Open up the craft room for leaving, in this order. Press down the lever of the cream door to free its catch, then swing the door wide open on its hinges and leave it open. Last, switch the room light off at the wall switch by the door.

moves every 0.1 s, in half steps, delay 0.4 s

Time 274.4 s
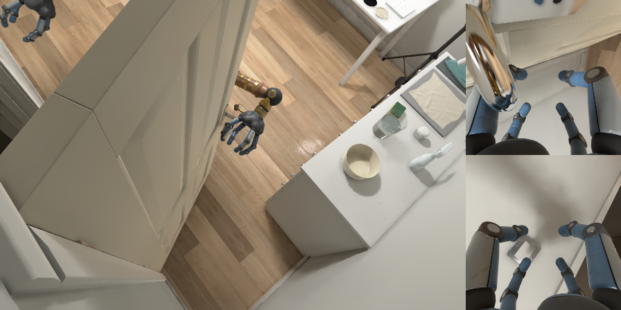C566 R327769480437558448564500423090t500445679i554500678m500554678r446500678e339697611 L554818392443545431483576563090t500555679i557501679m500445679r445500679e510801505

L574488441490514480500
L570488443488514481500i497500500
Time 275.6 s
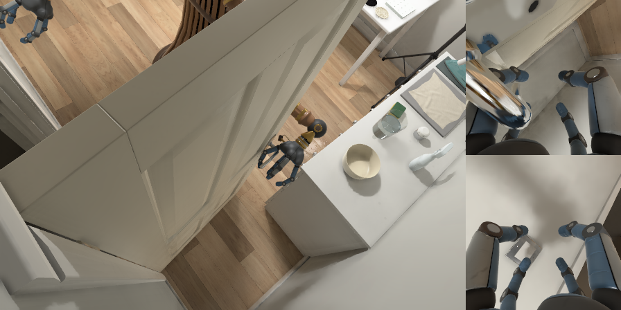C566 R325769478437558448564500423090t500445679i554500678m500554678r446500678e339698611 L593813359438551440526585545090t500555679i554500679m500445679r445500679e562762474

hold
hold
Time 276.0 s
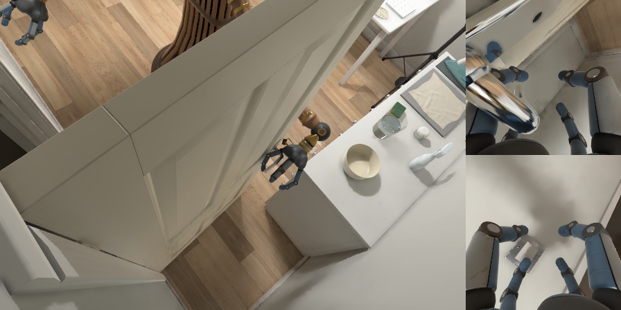C566 R321769476437558448564500423090t500445679i554500678m500554678r446500678e340698610 L596813356439551440530586542090t500555679i554500679m500445679r445500679e570754474

hold
L498494505
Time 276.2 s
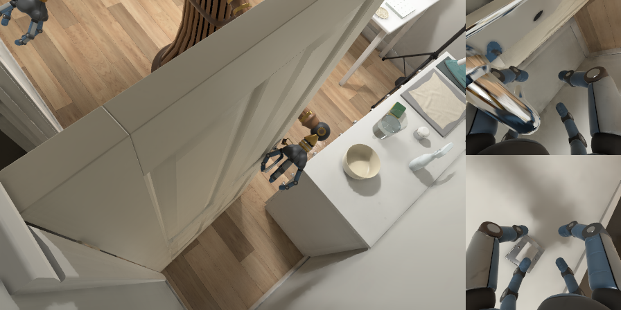C566 R321769476437557448564500423090t500445679i554500678m500554678r446500678e340699610 L595813356439551440530586542090t500555679i554500679m500445679r445500679e569754474

R500498504
L498496505
hold
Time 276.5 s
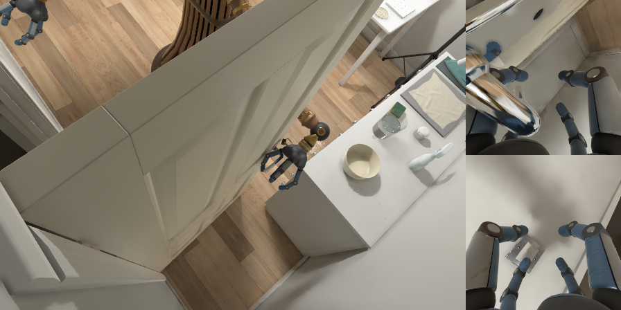C566 R321769476437557448564500423090t500445679i554500678m500554678r446500678e340699610 L595813356439551439530586542090t500555679i555500679m500445679r445500679e569755474

hold
L500494506501500504500
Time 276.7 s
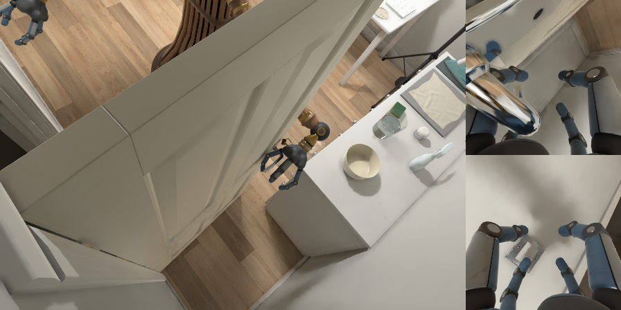C566 R321769476437557448564500423090t500445679i554500678m500554678r446500678e340699610 L595813356439551439530586542090t500555679i555500679m500445679r445500679e568755474

R501498502 L500488506507500506500
R498498501 L502480510511500511500
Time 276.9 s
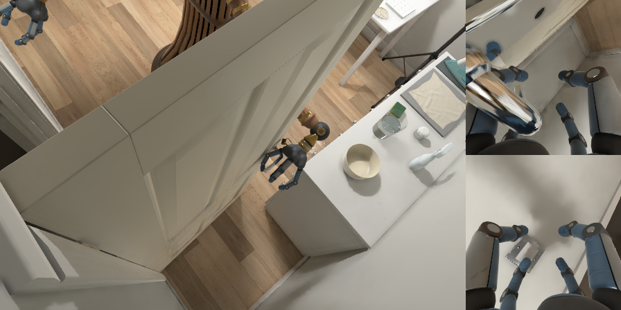C566 R321769476437557448564500423090t500445679i554500678m500554678r446500678e340699610 L595813356439551439530586542090t500555679i554500679m500445679r445500679e568755473

R493498498 L502470512511500513500
R486498492 L508454516507500508500
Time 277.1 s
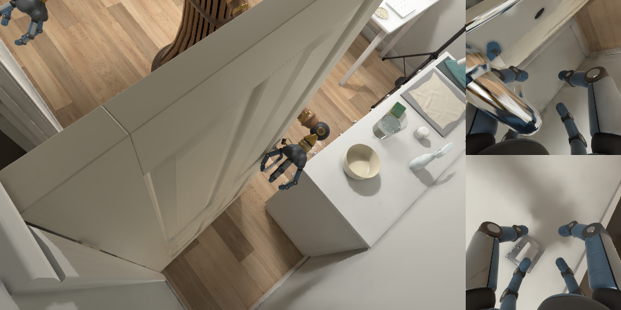C566 R321769476437557448564500423090t500445679i554500678m500554678r446500678e340699610 L595813356439551440529586543090t500555679i554500679m500445679r445500679e568755474

R482498488 L515440516
R477498485 L533432513493500494500
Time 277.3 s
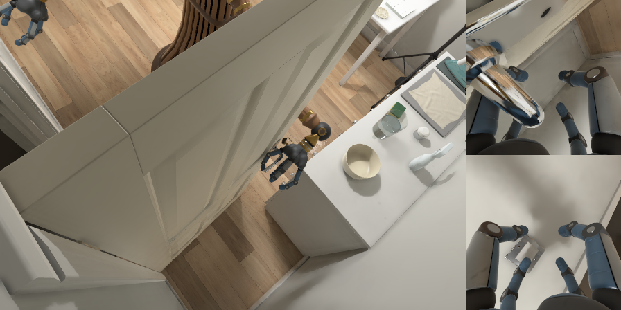C566 R321769476437557448564500423090t500445679i554500678m500554678r446500678e340699610 L595811356437551441527585545090t500555679i555500679m500445679r445500679e570754473

R478498487 L554426507486500486500
R484496491 L565430501483502485500
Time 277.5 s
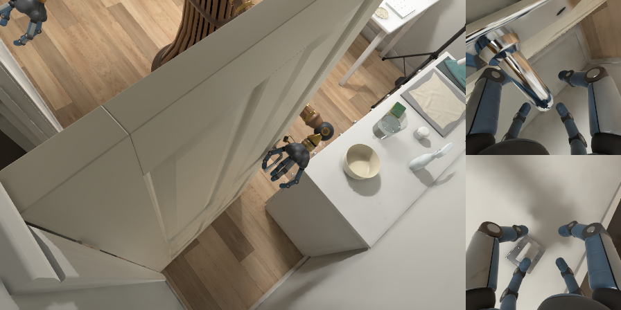C566 R320769475437557448564500423090t500445679i554500678m500554678r446500678e340699610 L596808357435550443522584549090t500555679i555501679m500445679r445500679e573750473

R489494494 L568438497483502485500
R492496497r498500501e507498484 L552454497489500487500
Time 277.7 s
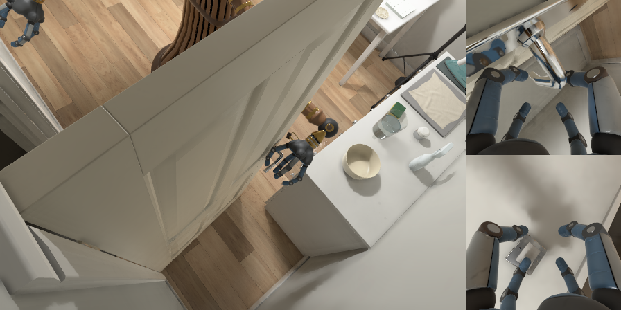C566 R318769473437557448564500423090t500445679i554500678m500554678r446500678e340700609 L598801358435551443523584549090t500555679i555500679m500445679r445500679e571751473

R493498498 L531472497493500492500
R493500498r494500502 L510486498
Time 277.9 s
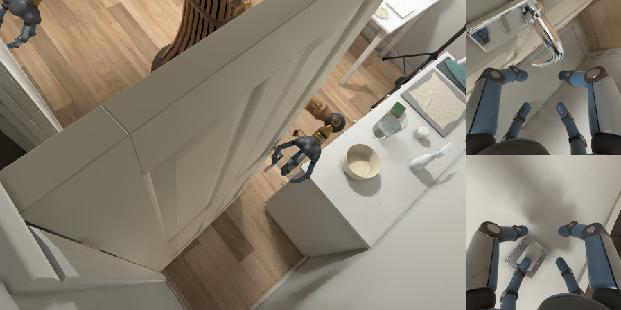C566 R315769471437557448564500423090t500445679i554500678m500554678r446500678e341700607 L605794358439551440528585544090t500555679i555500679m500445679r445500679e572750472

Rr492500502
Rr491501503
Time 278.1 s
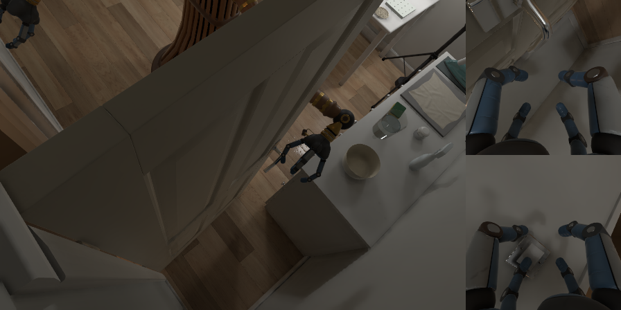C566 R314769470437557448564500423090t500445679i554500678m500554678r449500677e341700607 L613788358441551437533586539090t500555679i555500679m500445679r445500679e577744473

Rr490501503
Rr489501503
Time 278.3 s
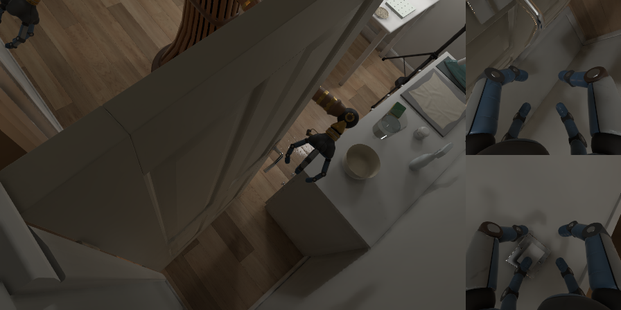C566 R314769470437557448564500423090t500445679i554500678m500554678r451500677e341700606 L615785357442551437535586537090t500555679i555500679m500445679r445500679e581740474

Rr487501504
Rr486501504
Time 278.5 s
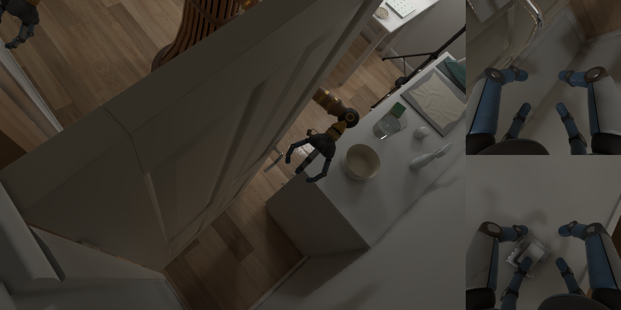C566 R314769470436557447564500423090t500445679i554500678m500554678r451499677e341700606 L615785357442551437535586537090t500555679i555500679m500445679r445500679e581739473

Rr485501504
Rr484501504
hold
Rr483502504
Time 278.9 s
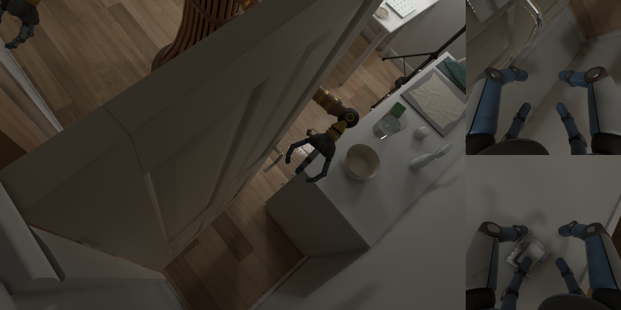C566 R314769470436556447564500423090t500445679i554500678m500554678r450499677e341700606 L615785357442551436535586537090t500555679i555500679m500445679r445500679e581740473

Rr482502504
R496500501t500495500i506500500m500506500r475502503 L501494502498498501500t500506500i506500500m500494500r494500500
R503500507t500489500i512500501m500512501r466502502 L507490497498494501500t500512500i511500500m500488500r488500500
R518498519t500484500i516500500m500516500r458502499 L520482490496488501500t500517500i516500500m500483500r483500500
R535496534t500483500i518500500m500518500r453501496 L534472483495482504500t500518500i518500500m500482500r482500500
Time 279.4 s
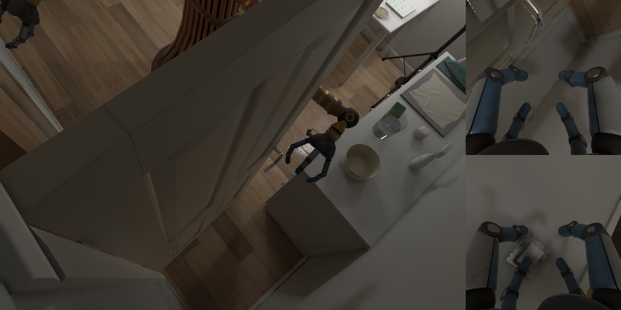C566 R314769470436556447564500423090t500445679i554500678m500554678r450499678e341700606 L615785357442551436535586537090t500555679i555500679m500445679r445500679e581740473

R548496546t500482500i518500500m500518500r456501493e494490513 L543466479493476505500t500518500i519500500m500481500r481500500
R562498555t500482500i519500500m500519500r484499497e493488520 L549462477493474505500t500517500i519500500m500481500r481500500
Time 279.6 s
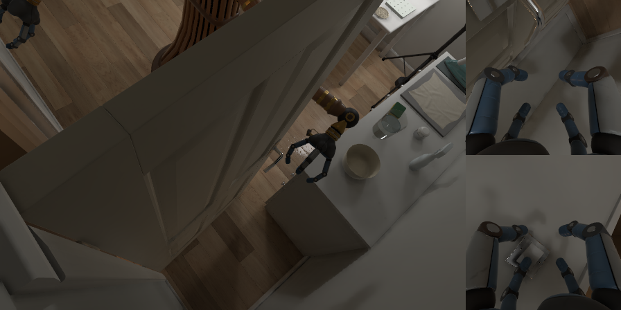C566 R315769471436556447564500423095t500442679i557500678m500557678r447500678e341700607 L616785356443550435534586537096t500558679i557500679m500443679r443500679e581740473

R569498561t500482500i519500500m500519500r501499502e494492517 L542468481495478504500t500517500i519500500m500481500r481500500e505488496
R569500561t500485500i519500500m500519500r506499504e495494515 L528476489494486502500t500517500i518500500m500482500r482500500
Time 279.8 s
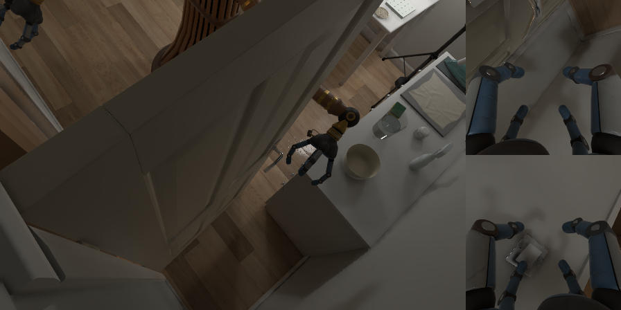C566 R318769473436557447564500423115t500432679i567500679m500567679r422501680e340700608 L618783354446549432532587538117t500569679i567500679m500432679r432500679e580740473

R565496556t500482500i518500500m500518500r499499503 L514484497496492501500t500518500i518500500m500482500r482500500
R556500551t500484500i517500500m500517500r491500502 L505496502t500515501i516500500m500484500r484500500
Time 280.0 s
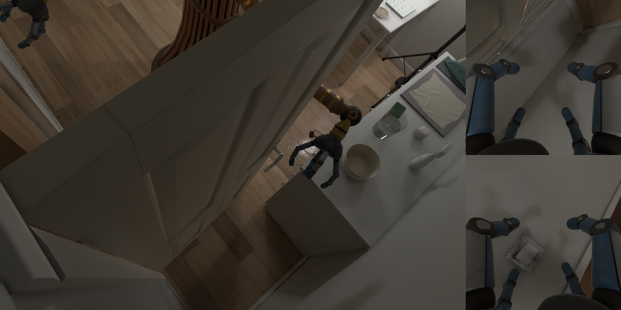C566 R323769478437557447564500423138t500421679i578500679m500578679r396501675e339699610 L624779351451546426526589538140t500580679i579500679m500421679r421500679e581738473

R543498539
R530500527r496500500 Lt500504500
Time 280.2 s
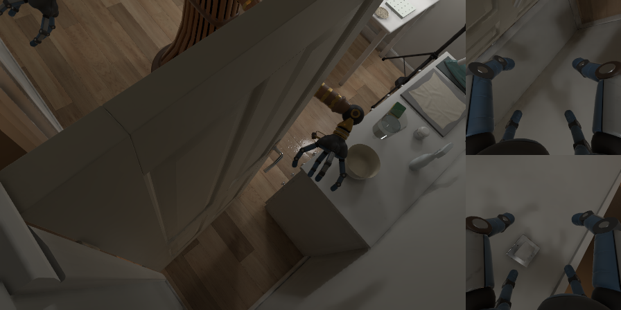C566 R331769484437557447564500423161t500409679i590500679m500590679r398500677e338698614 L628776348456544422522590538162t500591679i590500679m500409679r409500679e582738473

R517500517t500499500i501500500m500501500 Lt500502499i501500500
Lt500501499
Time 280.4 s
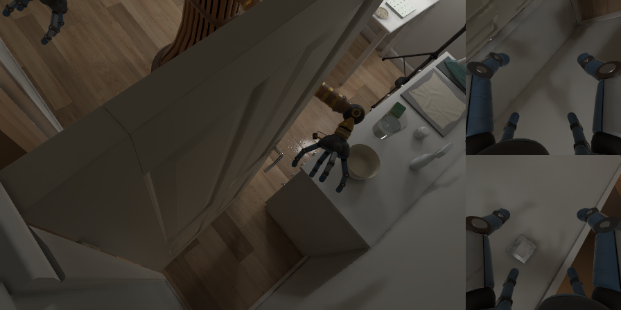C566 R338769490437557447564500423184t500398679i602500679m500602679r397500678e337697616 L630776348457543421521590538186t500603679i602500679m500397679r397500679e582737473

hold
hold
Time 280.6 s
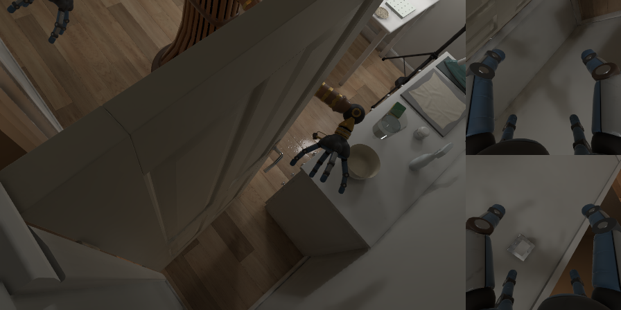C566 R342769493437557447564500423195t500391679i610500679m500610679r390500679e337698617 L630775347457543421521590538196t500609680i609500679m500390679r390500679e582737473

hold
hold
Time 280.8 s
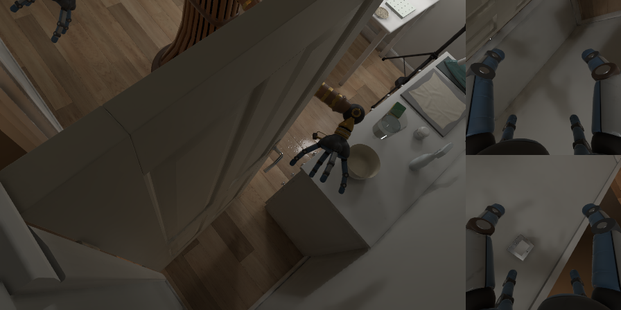C566 R344769494437557448564500423195t500391679i610500679m500610679r391500679e337698617 L630775347457543421521590538196t500610679i610500679m500390679r390500679e582737473

R500498506
Re503494492
Le505488502
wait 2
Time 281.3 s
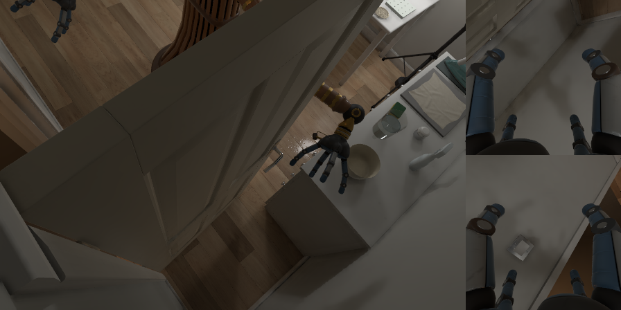C566 R344769494437557448564500423195t500390679i610500679m500610679r390500679e337698617 L630775347457543421521590538196t500610679i610500679m500390679r390500679e582738473

hold
hold
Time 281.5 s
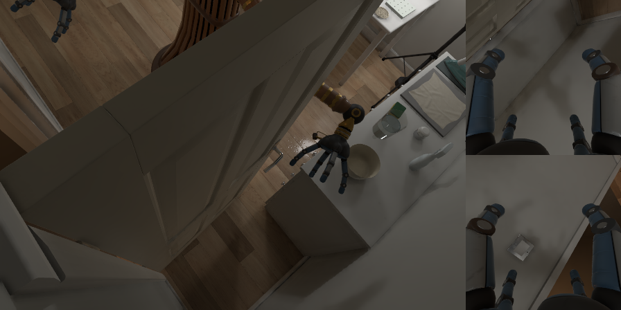C566 R344769495437557448564500423195t500390679i610500679m500610679r390500679e337697617 L630775347457543421521590538196t500610679i610500679m500390679r390500679e582738473

hold
hold
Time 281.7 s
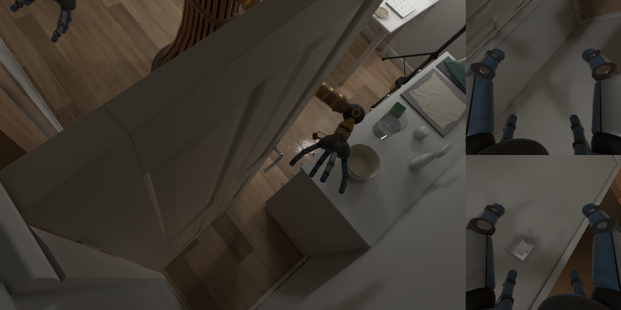C566 R344769495437557448564500423195t500390679i610500679m500610679r390500679e337696617 L630775347457543421521590538196t500610679i610500679m500390679r390500679e582737473

R500498504
hold
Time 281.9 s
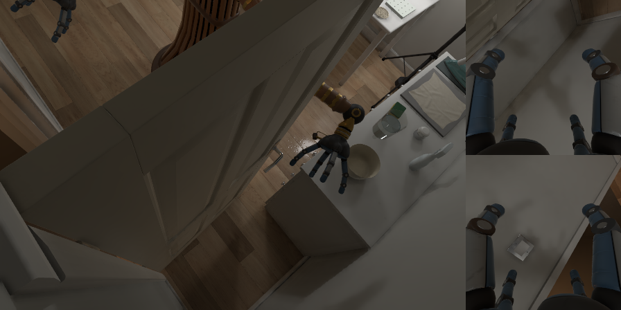C566 R344769495437557448564500423195t500390679i610500679m500610679r390500679e337696617 L630775347458543421521590538196t500610679i610500679m500390679r390500679e582737473

hold
hold
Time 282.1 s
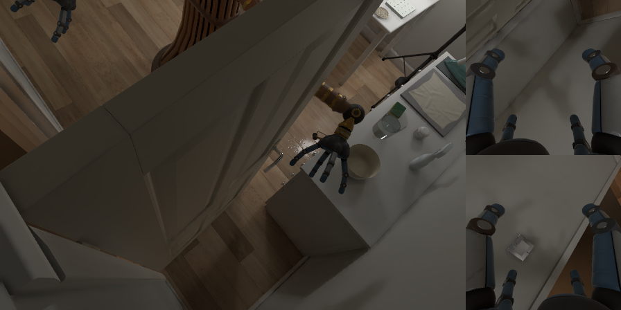C566 R344769495437557448564500423195t500390679i610500679m500610679r390500679e337696617 L630775347458543421521590538196t500610679i610500679m500390679r390500679e582737473

hold
hold
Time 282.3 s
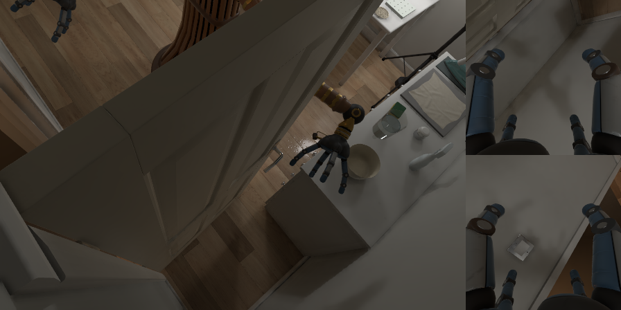C566 R344769495437557448564500423195t500390679i610500679m500610679r390500679e337696617 L630775347457543421521590538196t500610679i610500679m500390679r390500679e582737473

hold
hold
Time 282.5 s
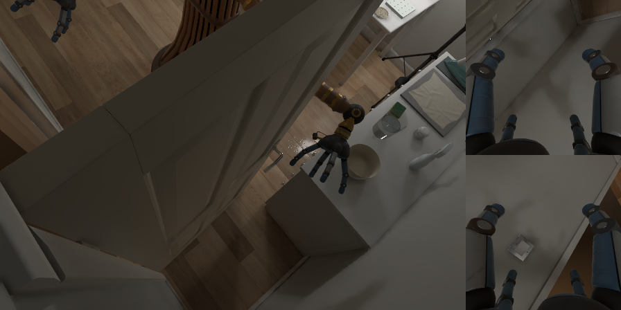C566 R344769495437557448564500423195t500390679i610500679m500610679r390500679e337696617 L630775347457543421521590538196t500610679i610500679m500390679r390500679e582737473

done
